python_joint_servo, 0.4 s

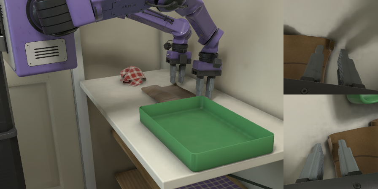R joints 102 13 40 62 -27 -73 -32, 588 -152 29, -12 2 -99, -98 13 12, 29. L joints 92 -6 39 34 -16 -85 -46, 618 71 28, -12 1 -99, 98 -14 -12, 28. Torso joints 752. Base. Camera -156 -1108 426, 43 85 -31, 88 -47 -5
right.servo_j([1.773, 0.223, 0.698, 1.082, -0.464, -1.282, -0.557])
right.gripper.move(0.029)
left.servo_j([1.602, -0.100, 0.674, 0.596, -0.273, -1.491, -0.799])
left.gripper.move(0.028)
torso.move(0.752)
base.move(0.000, 0.000, 0.000)

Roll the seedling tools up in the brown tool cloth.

right.servo_j([1.883, 0.221, 0.669, 1.190, -0.535, -1.189, -0.504])
left.servo_j([1.797, -0.006, 0.651, 0.860, -0.343, -1.314, -0.800])
left.gripper.move(0.025)
